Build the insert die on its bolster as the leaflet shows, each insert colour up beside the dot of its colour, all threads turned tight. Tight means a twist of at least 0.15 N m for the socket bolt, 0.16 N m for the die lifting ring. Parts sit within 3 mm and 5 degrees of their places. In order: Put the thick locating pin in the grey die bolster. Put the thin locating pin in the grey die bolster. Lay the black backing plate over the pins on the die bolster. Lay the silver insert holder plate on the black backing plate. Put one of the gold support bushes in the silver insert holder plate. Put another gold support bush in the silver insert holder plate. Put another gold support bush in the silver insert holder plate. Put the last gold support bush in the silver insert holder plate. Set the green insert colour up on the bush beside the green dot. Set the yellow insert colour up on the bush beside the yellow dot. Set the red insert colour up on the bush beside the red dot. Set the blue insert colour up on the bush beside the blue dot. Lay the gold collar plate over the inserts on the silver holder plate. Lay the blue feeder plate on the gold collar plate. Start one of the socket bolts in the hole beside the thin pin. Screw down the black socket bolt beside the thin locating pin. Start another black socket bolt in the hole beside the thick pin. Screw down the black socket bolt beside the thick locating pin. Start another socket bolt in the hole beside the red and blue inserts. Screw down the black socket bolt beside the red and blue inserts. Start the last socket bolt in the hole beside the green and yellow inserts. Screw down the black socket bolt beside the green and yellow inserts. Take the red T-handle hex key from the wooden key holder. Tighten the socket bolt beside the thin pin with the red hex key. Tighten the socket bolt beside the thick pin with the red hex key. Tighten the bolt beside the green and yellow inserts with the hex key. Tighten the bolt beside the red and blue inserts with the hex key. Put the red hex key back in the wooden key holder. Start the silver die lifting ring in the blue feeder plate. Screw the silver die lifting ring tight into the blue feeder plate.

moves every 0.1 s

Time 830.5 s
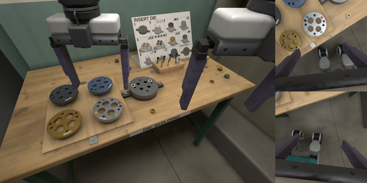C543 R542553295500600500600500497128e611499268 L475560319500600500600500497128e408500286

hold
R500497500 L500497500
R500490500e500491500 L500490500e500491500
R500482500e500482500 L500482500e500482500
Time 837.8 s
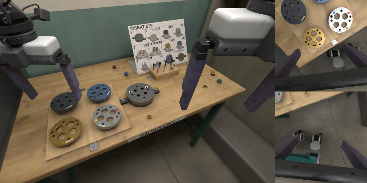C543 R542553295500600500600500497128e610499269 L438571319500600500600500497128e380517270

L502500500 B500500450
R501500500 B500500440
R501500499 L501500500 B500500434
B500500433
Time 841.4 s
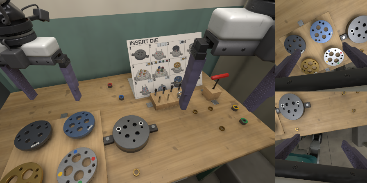C543 R542554295500600500600500497128e612499265 L438571319500600500600500497128e382517275

B500500557
B500500547
B500500536
B500500525
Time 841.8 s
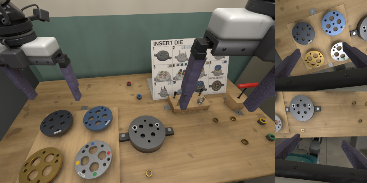C543 R542554295500600500600500497128e611499267 L438571319500600500600500497128e381517273

L501500501 B500500512
R501500499
hold
R501500500 L501500500
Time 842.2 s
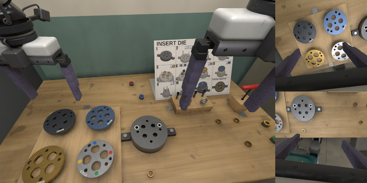C543 R542554295500600500600500497128e611499268 L438571319500600500600500497128e381517272

hold
hold
R501507508500499500460
R503516518500498500460
R505530535500497500460
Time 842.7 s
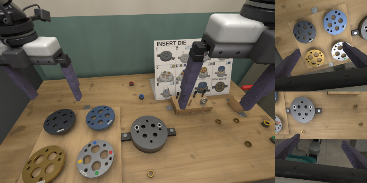C543 R543557299500600500600500499128e611501270 L438571319500600500600500497128e381517272

R506541550500496500500e494520520
R508548562500496500460e489522524
R509550568501495500460e486525526
R510552569502494500460e482527527
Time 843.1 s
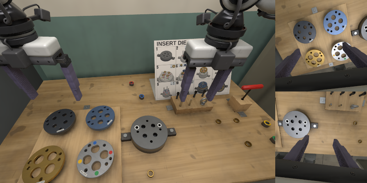C543 R546576324500600499600500505063e606511280 L438571319500600500600500497128e381517272

R510552566502495500463e478529527
R508550555502496500500e478527523
R505545541502497500500
R503533524502498500500
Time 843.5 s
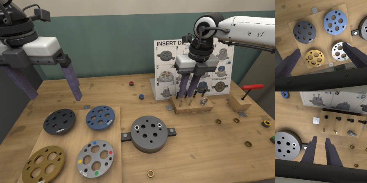C543 R549598347500600499599500511026e596523290 L438571319500600500600500497128e381517272

R501521510
R500510503
hold
hold
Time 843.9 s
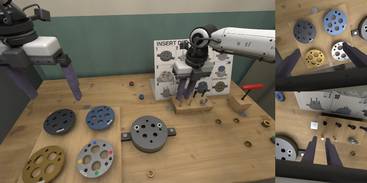C543 R549604350500600500599500512026e595526291 L438571319500600500600500497128e381517272

hold
R502504501
R504508501
R503514500
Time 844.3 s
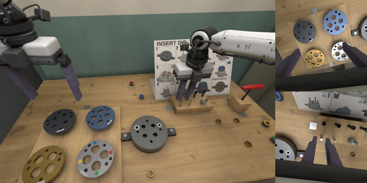C543 R550606350500600500599500512026e596527291 L438571319500600500600500497128e381517272

R501517500
R499515500
R500511500500499500474
R500506500
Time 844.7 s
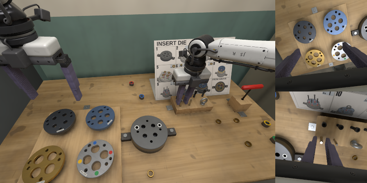C543 R550612350500600500599500513026e596530292 L438571319500600500600500497128e381517272

R500502500500500500500
hold
R500500500
hold
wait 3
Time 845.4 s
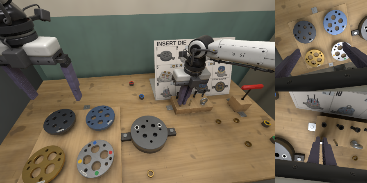C543 R550612350500600500599500513009e595530292 L438571319500600500600500497128e381517272

R500492500
R500483500
R499472500
R497468499
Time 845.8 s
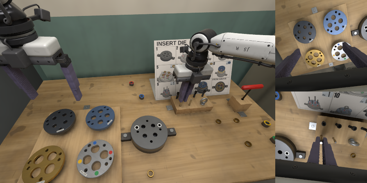C543 R550605350500600500599500513009e596527291 L438571319500600500600500497128e381517272

R489476494
R479489488
R465496480e489491504
R453499474e483491506
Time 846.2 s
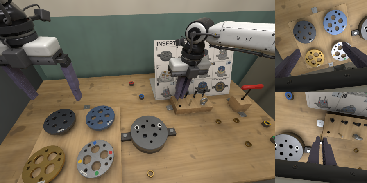C543 R541599345500600500599500513009e593523292 L438571319500600500600500497128e381517272

R447500470
R444500468
R443500468
R445500469
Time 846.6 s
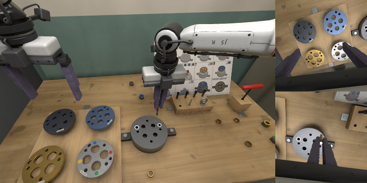C543 R517599331500600500599500513009e582520295 L438571319500600500600500497128e381517272

R452501473
R462503478e472497505
R476507486
R488509493
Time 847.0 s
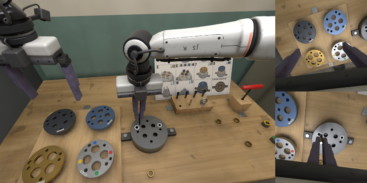C543 R501600322500600500599500513009e570519298 L438571319500600500600500497128e381517272

R496507498
R499503500
hold
R500500500
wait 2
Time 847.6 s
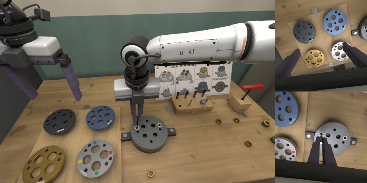C543 R499602321500600500599500513009e569520298 L438571319500600500600500497128e381517272

R500503500
R500507501
R500511501
R500513500
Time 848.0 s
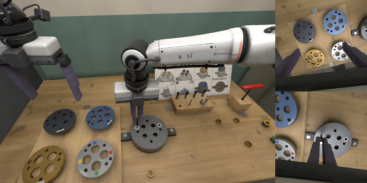C543 R499605321500600500599500513009e569522299 L438571319500600500600500497128e381517272

R501515500
R501520500
R501521500
R501518500
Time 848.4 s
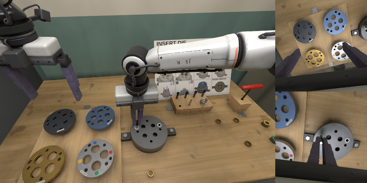C543 R499609322500600500599500513009e569524299 L438571319500600501600500497128e381517272

R501514500
hold
hold
R501508500
R501504500499500499516
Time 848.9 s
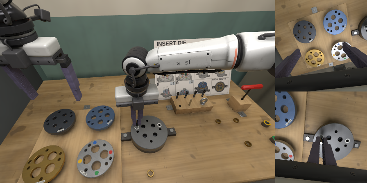C543 R499609322500600501599500513009e569524299 L438571319500600500600500497128e381517272

R501502500
R501500500
R501500500500500500500
hold
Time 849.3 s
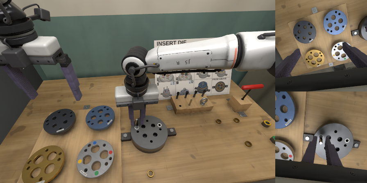C543 R499609321500600500599500513025e569524299 L438571319500600500600500497128e381517272

hold
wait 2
R501491500
R503481501
R512476506
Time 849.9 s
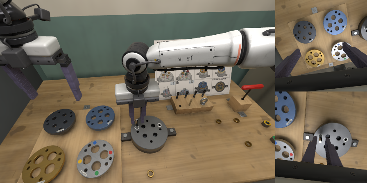C543 R500605322500600500599500513025e570522298 L438571319500600500600500497128e381517272

R524478512
R540488520
R553499526e537501491
R561505529e538503489
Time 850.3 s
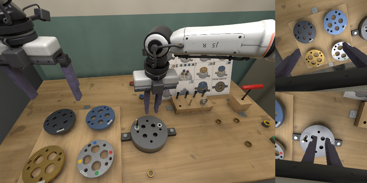C543 R516599330500600500599500513025e582520295 L438571319500600500600500497128e381517272

R563506530e536506488
R563507531e531510489
R563508531e525509490
R559507528e520508491
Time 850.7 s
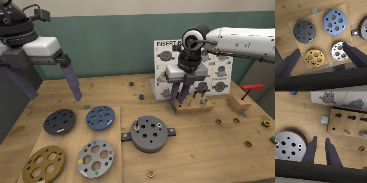C543 R544602343500600500599500513025e596524291 L438571319500600500600500497128e381517272

R551505525e514507493
R537503518
R522502511
R509501505
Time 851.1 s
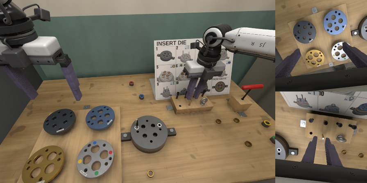C543 R560604351500600500599500513025e600526289 L438571319500600500600500497128e381517272

R503501502
hold
R499500500500501500500
R499500500
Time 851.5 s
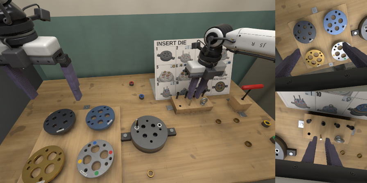C543 R562604352500600500599500512025e600526289 L438571319500600500600500497128e381517272

hold
R500501500
R500508499
R499516499
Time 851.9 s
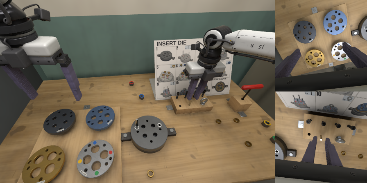C543 R561607352500600500599500512025e601527289 L438571319500600500600500497128e381517272

R500519500
R500517501500500500476
R500511500
R500504500
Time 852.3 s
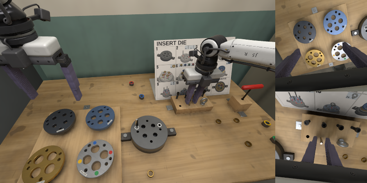C543 R561613352500600500599500512025e600530289 L438571319500600500600500497128e381517272

R500501500
hold
hold
hold
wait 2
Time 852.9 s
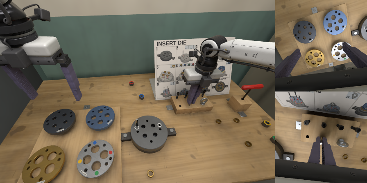C543 R562613352500600500599500512007e600530289 L438571319500600500600500497128e381517272

R500491500
R500482500
R499472499
R497468497
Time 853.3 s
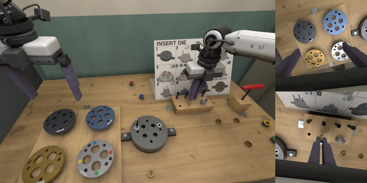C543 R561604352500600500599500512007e601527289 L438571319500600500600500497128e381517272

R488476492
R477489484e498489499
R463498475
R453500467
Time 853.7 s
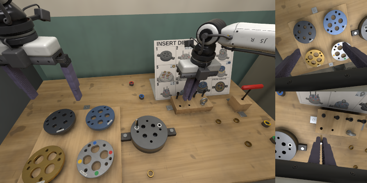C543 R549599343500600500599500512007e600523288 L438571319500600500600500497128e381517272

R447500463
R447500462
R453501467
R463502474e482494507
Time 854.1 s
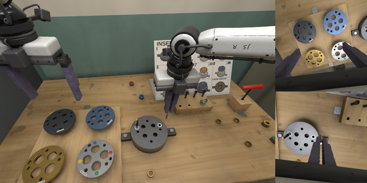C543 R528600328501600500599499512007e593520291 L438571319500600500600500497128e381517272

R476507483
R488510491
R496508497
R499503500
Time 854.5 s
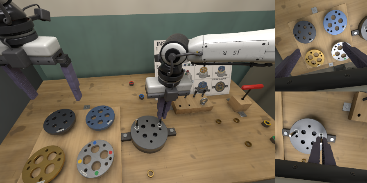C543 R523602324500600500599500512007e589520293 L438571319500600500600500497128e381517272

hold
hold
R500504500
R500508500
R500511500
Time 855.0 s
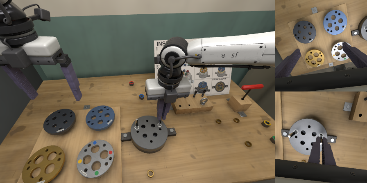C543 R523605324500600500599500512007e589521293 L438571319500600500600500497128e381517272

R501512501
R501515500
R501521500
R501523500
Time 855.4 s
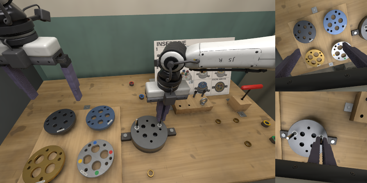C543 R523608325500600501599500512008e589523294 L438571319500600501600500497128e381517273

R502521499
R502517498
hold
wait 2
R501508498
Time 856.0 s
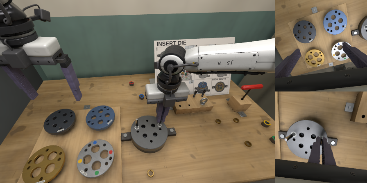C543 R523609325500600501599500512007e589524294 L438571319500600501600500497128e381517273

R501504498
R501502498
R501500498499500500514
hold
hold
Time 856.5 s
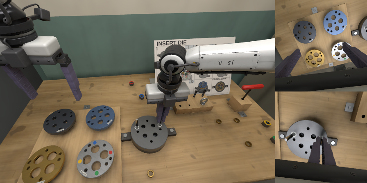C543 R523609325500600501599500512007e589524294 L438571319500600500600500497128e381517272

hold
hold
hold
R500498500
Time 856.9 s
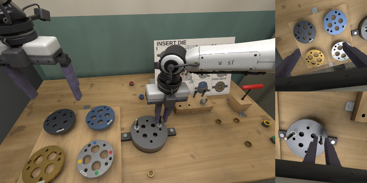C543 R523609324500600500599500512021e589524294 L438571319500600500600500497128e381517272

R500490500
R500481500
R500477500
R500478500
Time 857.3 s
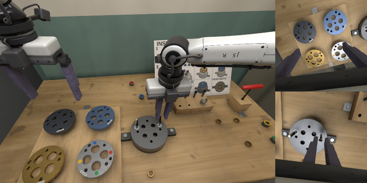C543 R523602324500600500599500512021e590521293 L438571319500600500600500497128e381517272

R500486500
hold
hold
R500501500500500500480
hold
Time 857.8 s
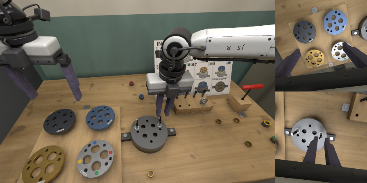C543 R523599324500600500599500512021e590519292 L438571319500600500600500497128e381517272

hold
hold
hold
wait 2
R500502501
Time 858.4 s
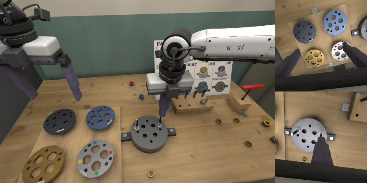C543 R523599324500600500599500512000e590519292 L438571319500600500600500497128e381517272

R500506501
R500511500e498501501
R500515499
R501516499
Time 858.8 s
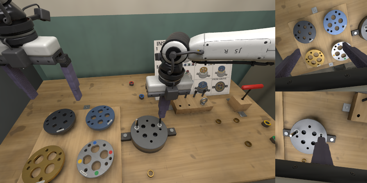C543 R523602325499600501599500512000e590520293 L438571319500600500600500497128e381517272

R502523499
R503526498
R504528498
R504529498
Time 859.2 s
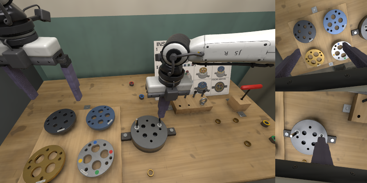C543 R523602326499600502599501512000e590520294 L438571319500600501600500497128e381517273

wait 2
R504529498
R504530497
hold
R504530497
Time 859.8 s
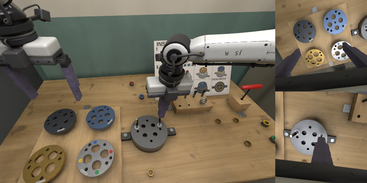C543 R523602326499600503599501512000e590520294 L438571319500600501600500497128e381517273

R500502503499500500510 L500502504
R500502503499500500505
hold
hold
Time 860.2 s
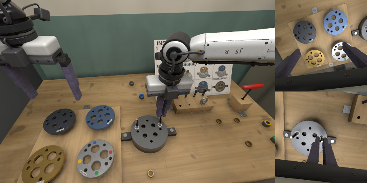C543 R522602326499600502599501512007e590520293 L438571319500600500600500497128e381517272

hold
R501502500500500500500
R501501500500500500520 L500501500
R502497499499500499500
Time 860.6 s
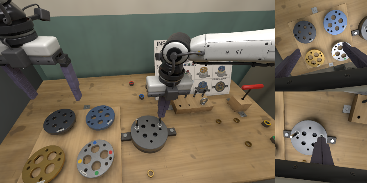C543 R523602325499600502599501512000e590520293 L438571319500600500600500497128e381517272

R502495498
R501494497499500499500
R501496497
hold
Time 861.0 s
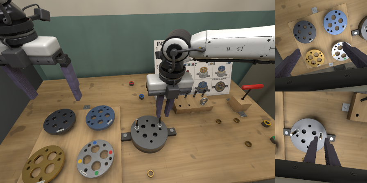C543 R523600324500600500599500512020e590519292 L438571319500600500600500497128e381517272

hold
hold
R500501500500500500480
hold
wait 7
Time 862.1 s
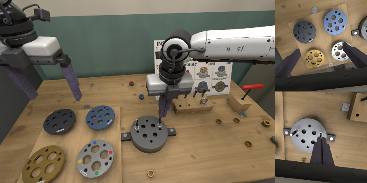C543 R523600324500600500599500512001e590519292 L438571319500600500600500497128e381517272

hold
R500501500
R501503501
R501505501
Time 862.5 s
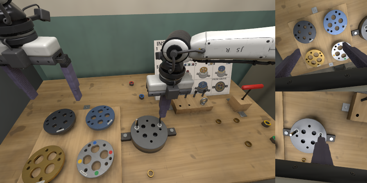C543 R523601325500600500599500512000e590520293 L438571319500600500600500497128e381517272

R500505501
R500503500
R500502500
R500502500
R501502499
